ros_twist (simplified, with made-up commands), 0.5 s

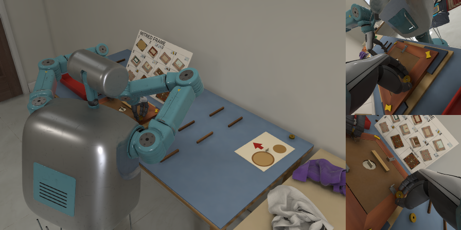R 471 11 54, 0 0 -100, 100 -9 0, 22, tips 14 27 125, 24 65 125, 6 64 125. L 565 253 53, 0 1 -100, 59 81 0, 23, tips 15 -28 125, 24 -65 125, 6 -66 125. Base. Camera -614 -684 973, 73 35 -58, 44 -90 0

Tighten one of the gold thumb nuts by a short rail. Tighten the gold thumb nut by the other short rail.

right_twist: {linear: {x: -0.003, y: -0.001, z: -0.001}, angular: {x: 0.00, y: 0.01, z: 1.88}}
right_gripper: {position: 0.026}
right_thumb: {thumb_x: 0.000, thumb_y: 0.000, thumb_z: 0.000}
right_index: {index_x: 0.000, index_y: -0.001, index_z: 0.002}
right_middle: {middle_x: 0.000, middle_y: 0.007, middle_z: 0.000}
left_twist: {linear: {x: 0.002, y: 0.000, z: -0.001}, angular: {x: 0.00, y: 0.00, z: 1.90}}
left_gripper: {position: 0.026}
left_thumb: {thumb_x: 0.000, thumb_y: 0.000, thumb_z: 0.000}
left_index: {index_x: 0.000, index_y: -0.003, index_z: 0.001}
left_middle: {middle_x: 0.000, middle_y: -0.002, middle_z: 0.000}
cmd_vel: {linear: {x: 0.000, y: 0.000}, angular: {z: 0.000}}
